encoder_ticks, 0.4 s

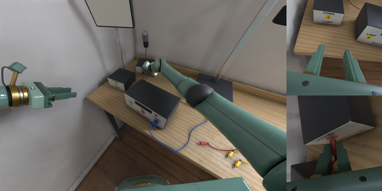R joints 75 2 -50 30 -136 43 33, 783 -70 51, 69 37 -63, -20 -73 -65, 11. L joints 80 90 -75 130 -98 37 -14, 463 274 185, 60 -56 -57, -68 -74 0, 36. Torso joints 305. Base. Head -5 48. Camera 155 -7 479, 67 -6 -74, -9 -100 0
2902,2066,1484,2386,499,2532,2420,11,2953,3072,1189,3530,928,2464,1893,36,305,0,0,2048,1989,2595

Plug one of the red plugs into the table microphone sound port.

2923,2042,1499,2318,532,2506,2377,0,2954,3071,1189,3530,927,2465,1894,36,305,0,0,2048,1989,2595
